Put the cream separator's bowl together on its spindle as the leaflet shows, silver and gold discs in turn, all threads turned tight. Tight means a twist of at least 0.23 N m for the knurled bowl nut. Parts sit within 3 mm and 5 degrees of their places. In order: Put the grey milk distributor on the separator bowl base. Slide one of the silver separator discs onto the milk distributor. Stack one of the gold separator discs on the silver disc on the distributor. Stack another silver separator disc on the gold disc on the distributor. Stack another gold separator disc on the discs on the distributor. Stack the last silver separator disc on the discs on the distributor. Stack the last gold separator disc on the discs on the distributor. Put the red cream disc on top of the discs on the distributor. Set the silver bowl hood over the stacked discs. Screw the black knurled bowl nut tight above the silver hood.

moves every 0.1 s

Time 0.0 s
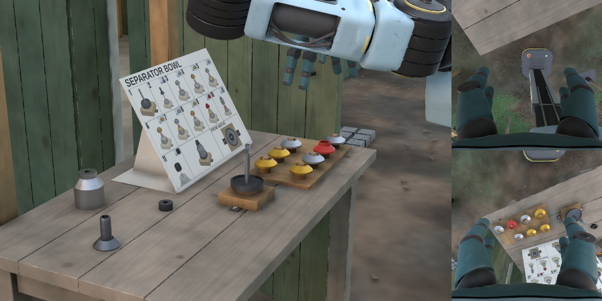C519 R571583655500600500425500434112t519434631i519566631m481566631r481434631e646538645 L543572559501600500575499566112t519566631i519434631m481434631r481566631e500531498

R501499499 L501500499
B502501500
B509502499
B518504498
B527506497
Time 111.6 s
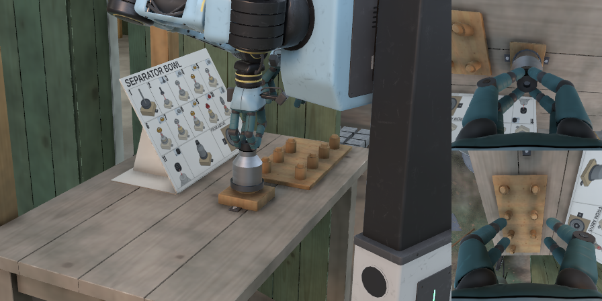C519 R538615677500600500411500546060t519462631i519538631m481538631r481462631e612543683 L513628628501600500452501413004t519509629i519490629m481489630r481511630e459541584

L500499499500535500500
hold
hold
hold
hold
L500498499500497500500t499493497m500514493
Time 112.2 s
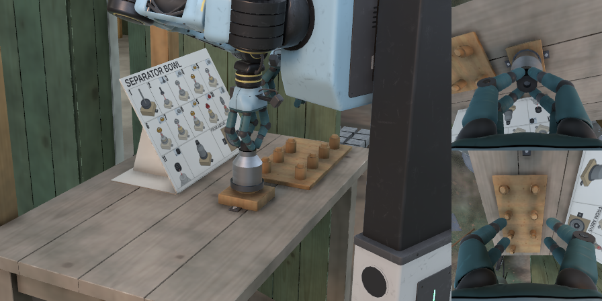C519 R538615677500600500411500546060t519462631i519538631m481538631r481462631e612543683 L513628628501600500434501425004t519509629i519490629m481489630r481511630e459541584

L500498499500493500500t499497499i500508497m500509496r500491496
L500498499500479500500t499505501i500498500m500499500r500501500
L500499499500464500500t499510502i500491502m500492501r500508501
L500499499500449500500t500510502i500489502m500491502r500509502e500501500
L500499498500439500500t500509501i500489502m500492501r500509501
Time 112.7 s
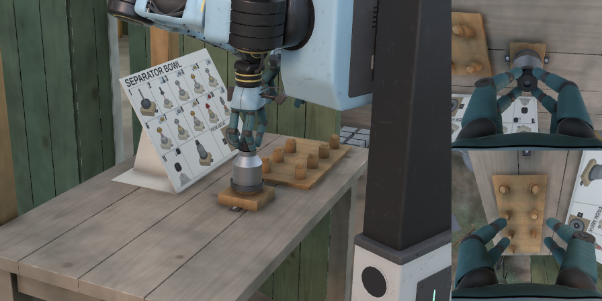C519 R538615677500600500411500546060t519462631i519538631m481538631r481462631e612543683 L513628628501600500466500406018t519518631i519484630m481483631r481517631e459542584

L500499498500434500500t500504501i500494501m500496501
L500500498500431500500t500501500i500499500r500502500
L500500499500431500500t500499500
L500500499501430500500r500499500
L500500499501430500500
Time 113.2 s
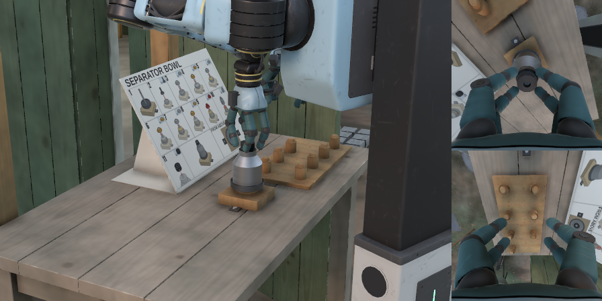C519 R538615677500600500411500546060t519462631i519538631m481538631r481462631e612543683 L513628628501600500562499421026t519521631i519479631m481479631r481522631e458543583

L500500498500431500500e499503499
L500499498500431500500
L501499499500431500500
L501500499500430500500
L500500499500430500500
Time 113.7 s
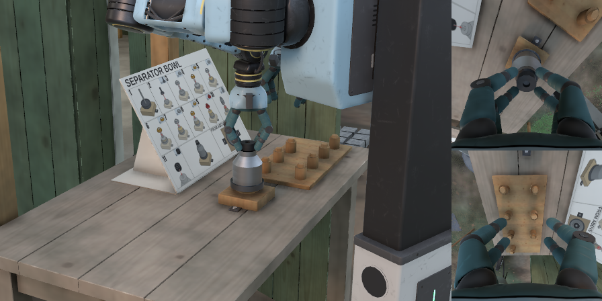C519 R538615677500600500411500546060t519462631i519538631m481538631r481462631e612543683 L513628628501600500599499513026t519521631i519479631m481479631r481521631e458546583

L500499499500430501500
L500499499500431501500
L501499498500431500500e500506499
L500500498500431500500
L500500499501431500500
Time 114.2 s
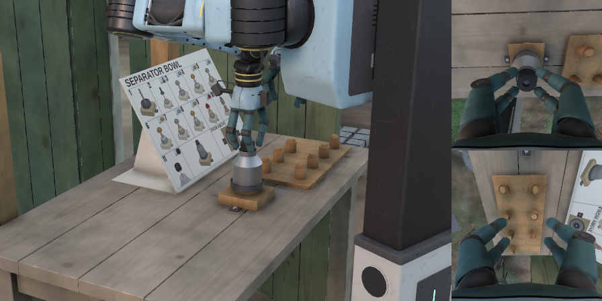C519 R538615677500600500411500546060t519462631i519538631m481538631r481462631e612543683 L513628628501600500539500592026t519521631i519479631m481479631r481521631e457548582

L500500499500430500500
L500499499500430500500e500506499
L500500498500430500500
L500500499500431500500
L501500499500431500500
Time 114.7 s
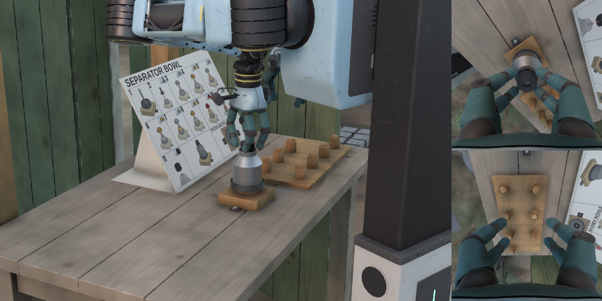C519 R538615677500600500411500546060t519462631i519538631m481538631r481462631e612543683 L513628628501600500440500580026t519521631i519479631m481479631r481521631e456552580

L500499499500431500500
L500499499500430500500e500508498
L500499499500430500500
L500500499500434500500
L501500499500454500500
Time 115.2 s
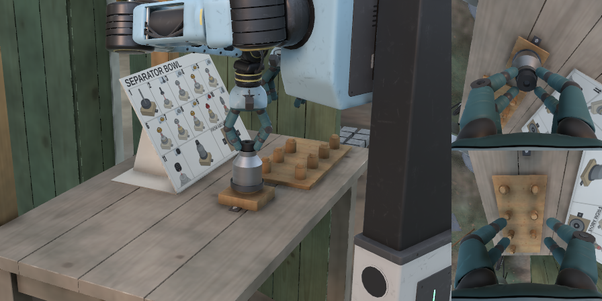C519 R538615677500600500411500546060t519462631i519538631m481538631r481462631e612543683 L513628628501600500400501490026t519521631i519479631m481479631r481521631e456555579

L501500498500476500500
hold
hold
hold
L500499499500500500500
Lt500494500i500505500m500506500r500495500
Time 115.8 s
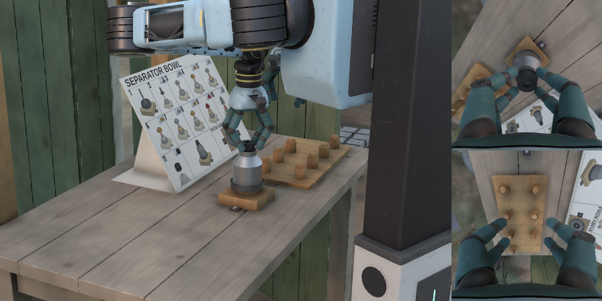C519 R538615677500600500411500546060t519462631i519538631m481538631r481462631e612543683 L513628628501600500405501469026t519521631i519479631m481479631r481521631e456557579

L500500499
Lt500494500i500505500m500506500r500495500
L500500499t500495500i500505500m500505500r500495500
Lt500497499i500504499m500505498r500496499
Lt500492497i500512496m500513495r500488496
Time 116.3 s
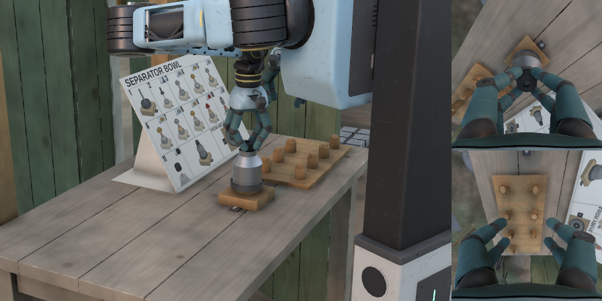C519 R538615677500600500411500546060t519462631i519538631m481538631r481462631e612543683 L513628628501600500405501469010t519513631i519487631m481487631r481513631e456557579

Lt500488494i500517492m500519491r500482492
Lt500490495i500514493m500516492r500485493
L500499499500511500500t500492497i500512495m500514494r500488495
L500499499500531500500
L500499499500549500500t499492497i500512495m500514494r500487494e500490503
L500499499500559500500
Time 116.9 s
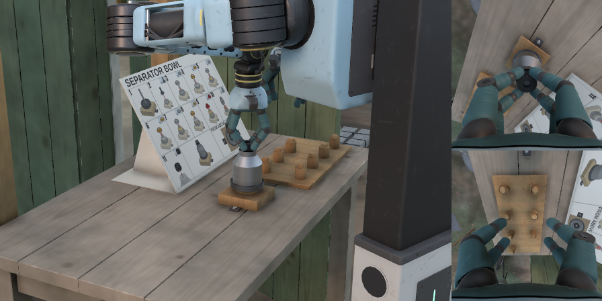C519 R538615677500600500411500546060t519462631i519538631m481538631r481462631e612543683 L513628628501600500400501498006t519511630i519488630m481488630r481512630e456555579

L500499499500562500500
L500499499500563500500t499493497i500511495m500513495r500488495
L500499499500563500500t499494497r500489495
L500499499500563500500i500510496m500512495
L500499499500563500500
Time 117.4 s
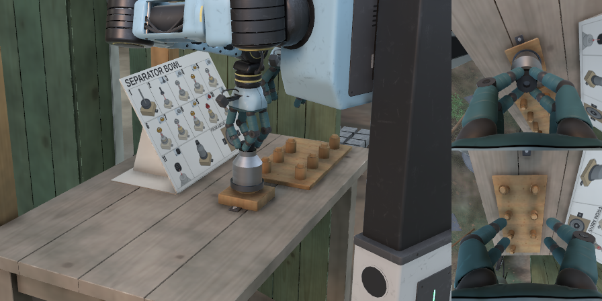C519 R538615677500600500411500546060t519462631i519538631m481538631r481462631e612543683 L513628628501600500439501579007t519511630i519488630m481488631r481512630e457552581

L500499499500563500500i500511495e501491503
L500499499501563500500t500493497i500512495m500514494r500487495
L501499499501563500500t500492497r500487494
L500499499500563500500i500512494m500514493
L500499499500563500500
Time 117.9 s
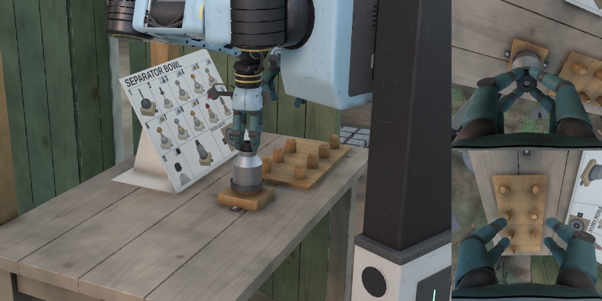C519 R538615677500600500411500546060t519462631i519538631m481538631r481462631e612543683 L513628628501600500528500596006t519511630i519488630m481488630r481512630e457549582

L500499499500563500500m500514494
L500499499501564500500e502491503
L500499499500564500500
L500499499500563500500
L500499499500563500500
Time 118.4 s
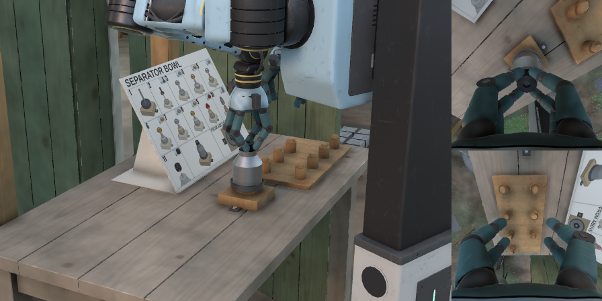C519 R538615677500600500411500546060t519462631i519538631m481538631r481462631e612543683 L513628628501600500594499533006t520510630i519489630m481488630r481512630e458546583

L500499499501563500500
L501499499501552500500
L501499499500532500500
Lt498495498i500511496m500509496r500489496
L501498499t498497498i500509496m500507496r500491496
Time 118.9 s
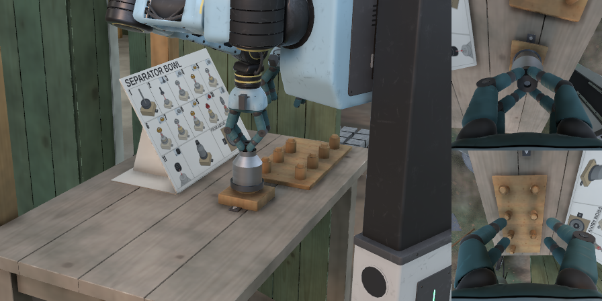C519 R538615677500600500411500546060t519462631i519538631m481538631r481462631e612543683 L513628628501600500595499470003t520508629i519489629m481492629r481511630e458545583

Lt498498499i500508497m500506497r500492497
Li500507497m500505497r500493497
L501498499500504500500
L501499499500523500500
L501499499500541500500m500506497
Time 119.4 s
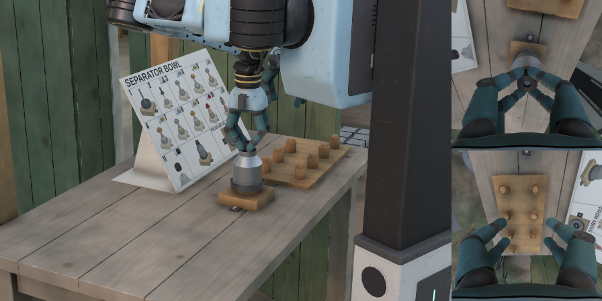C519 R538615677500600500411500546060t519462631i519538631m481538631r481462631e612543683 L513628628501600500593499462004t520508629i519488630m481492629r481512630e458545583

L501498499500537500500r500492497
L501498499500522500500
hold
Lt498501500i500507498m500503499r500494498
Li500506498m500503499
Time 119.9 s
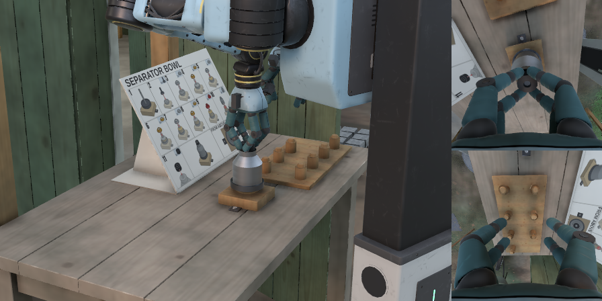C519 R538615677500600500411500546060t519462631i519538631m481538631r481462631e612543683 L513628628501600500576499435004t521508629i519488630m481493629r481511630e458544583

hold
L501498499500507500500m500503498
L501498499500519500500i500505498r500495498
L501498499500530500500
L501498498500536500500
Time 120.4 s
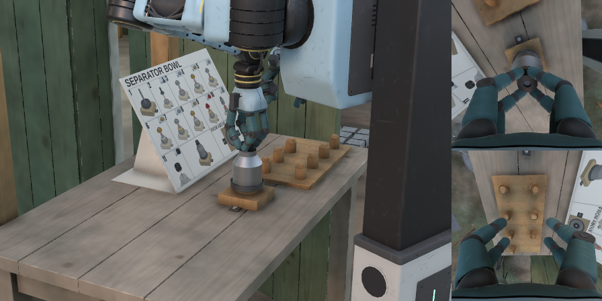C519 R538615677500600500411500546060t519462631i519538631m481538631r481462631e612543683 L513628628501600500563499422004t521508629i519488630m481493629r481512630e458544583

L501498498500532500500e501496501
L501498498500520500500
Lt497500501i500508498m500502500r500493498
Lt497501501i500507498m500501500
L502498498500502500500t497502501m500499500r500495498
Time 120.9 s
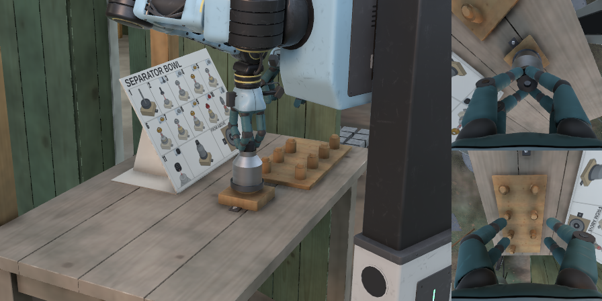C519 R538615677500600500411500546060t519462631i519538631m481538631r481462631e612543683 L513628628501600500540500408002t521505629i519487630m481496629r481511630e458543584

Lt497504501i500505499m500497501r500497499
Li500504499m500496501r500498499
Lt498505502i500503500m500495502r500499500
L502497498t498511503i500497501m500488503r500505501
Lt498523503i500485501m500476503r500517501
Lt497530503i500477500m500468502r500524501
L501494500t498526501i500478499m500467501r500521500
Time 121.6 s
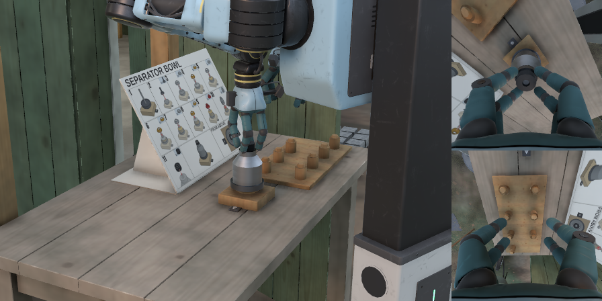C519 R538615676500600500411500546060t519462631i519538631m481538631r481462631e612543683 L513628628501600500539500408034t520525632i519475632m481480631r481525632e458543583

L495484498i500487499
L487473494m500492499
L471470487m500498500
L456474480
L445480477r500501500
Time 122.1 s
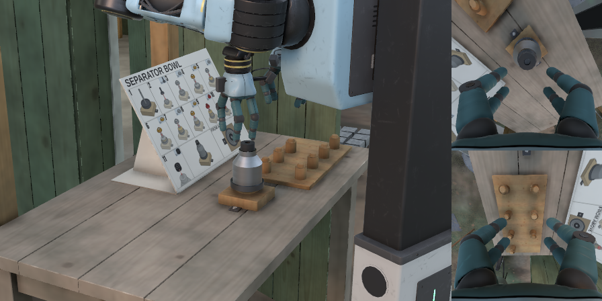C519 R538615677500600500411500546060t519462631i519538631m481538631r481462631e612543683 L505618625501600500538500408060t519538631i519462631m481461631r481537631e453537574

L440483477e479490445
L439485480m500501500e484491447
L441486482499499500500
L448488485
L456490487
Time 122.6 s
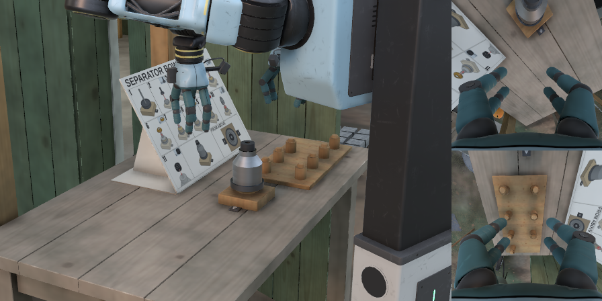C519 R538615677500600500411500546060t519462631i519538631m481538631r481462631e612543683 L480612617501600500539500408060t519538631i519462631m481462631r481538631e446534552

L472494491
hold
hold
hold
hold
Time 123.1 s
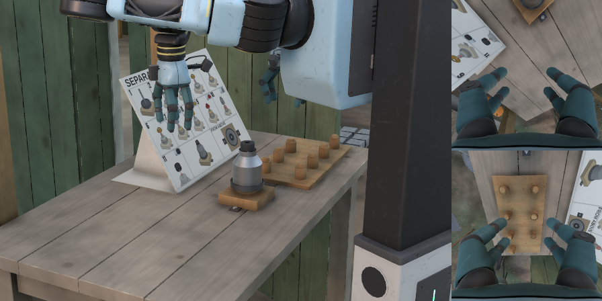C519 R538615677500600500411500546060t519462631i519538631m481538631r481462631e612543683 L472610615501600500539499408060t519538631i519462631m481462631r481538631e445535546

hold
hold
hold
hold
hold
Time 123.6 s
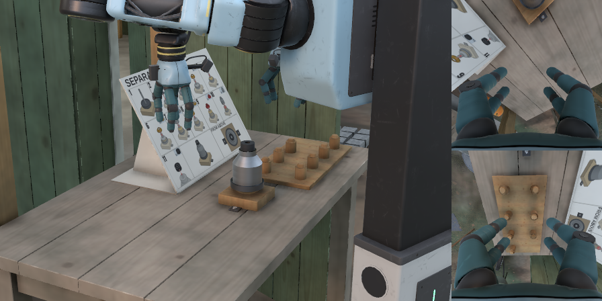C519 R538615676500600500411500546060t519462631i519538631m481538631r481462631e612543683 L472610615501600500539499408060t519538631i519462631m481462631r481538631e445535546

hold
hold
hold
hold
hold
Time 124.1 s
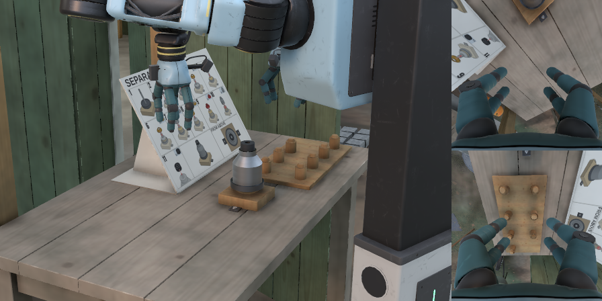C519 R538615677500600500411500546060t519462631i519538631m481538631r481462631e612543683 L472610615501600500539499408060t519538631i519462631m481462631r481538631e445535546

done
